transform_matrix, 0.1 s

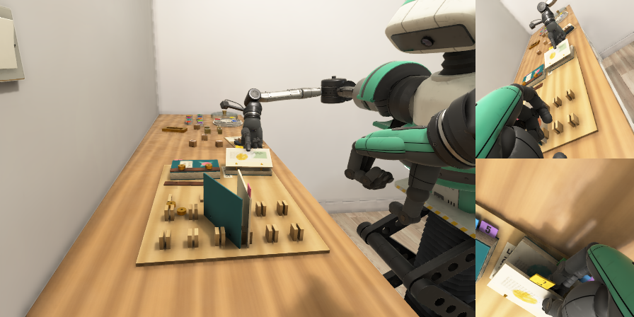R 483 -311 60, 9 97 -24, 0 -24 -97, 0, tips 15 40 124, 23 54 125, 7 54 125, -10 43 56, -22 42 51. L 393 239 159, 5 -25 -97, -20 94 -26, 23, tips 17 -20 106, 17 -73 107, 6 -43 74, -10 -40 66, -21 -39 59. Base. Camera 626 559 330, -12 -94 -32, -99 11 3
right matrix: 0.995 0.000 0.095 0.483 -0.092 -0.244 0.966 -0.311 0.023 -0.970 -0.243 0.060; gripper: 0.000; thumb: 0.015 0.040 0.124; index: 0.023 0.054 0.125; middle: 0.007 0.054 0.125; ring: -0.010 0.043 0.056; little: -0.022 0.042 0.051
left matrix: -0.978 -0.202 0.053 0.393 -0.209 0.944 -0.255 0.239 0.001 -0.260 -0.966 0.159; gripper: 0.023; thumb: 0.017 -0.020 0.106; index: 0.017 -0.073 0.107; middle: 0.006 -0.043 0.074; ring: -0.010 -0.040 0.066; little: -0.021 -0.039 0.059
base: 0.000 0.000 0.000

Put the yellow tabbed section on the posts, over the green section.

right matrix: 0.996 -0.004 0.093 0.484 -0.089 -0.352 0.932 -0.311 0.030 -0.936 -0.350 0.057; thumb: 0.016 0.056 0.118; index: 0.022 0.046 0.122; middle: 0.005 0.046 0.121; little: -0.021 0.041 0.052
left matrix: -0.978 -0.202 0.053 0.393 -0.209 0.944 -0.255 0.239 0.002 -0.260 -0.966 0.159; gripper: 0.024; thumb: 0.016 -0.020 0.106; little: -0.021 -0.039 0.060
